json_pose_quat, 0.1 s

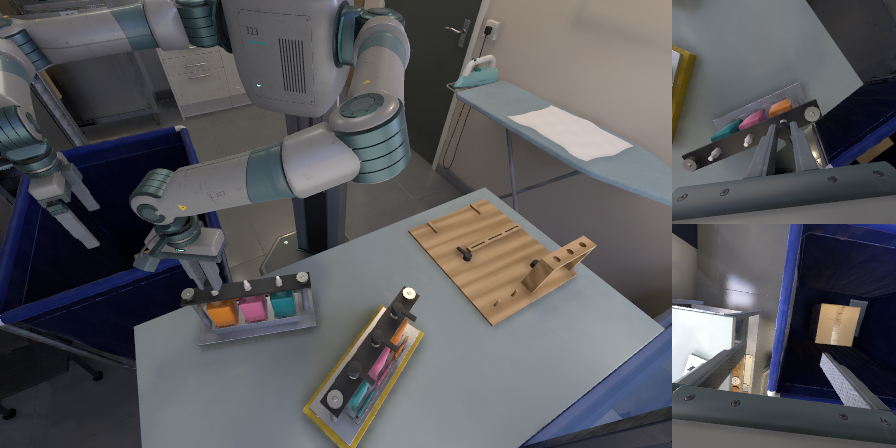R 565 -341 229, 0 0 -100, -70 -71 0, 128. L 609 13 199, 0 0 -100, 22 -98 0, 22. Base. Camera 865 381 789, -64 -20 -74, -30 95 1
{"right": {"position": [0.565, -0.341, 0.229], "rotation": [0.001, 0.925, -0.381, -0.001], "gripper": 0.128}, "left": {"position": [0.609, 0.013, 0.199], "rotation": [0.001, 0.994, 0.109, 0.001], "gripper": 0.022}, "base": [0.000, 0.000, 0.000]}

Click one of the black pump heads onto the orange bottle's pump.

{"right": {"rotation": [0.001, 0.925, -0.381, 0.000]}, "left": {"position": [0.609, 0.013, 0.195], "gripper": 0.012}}
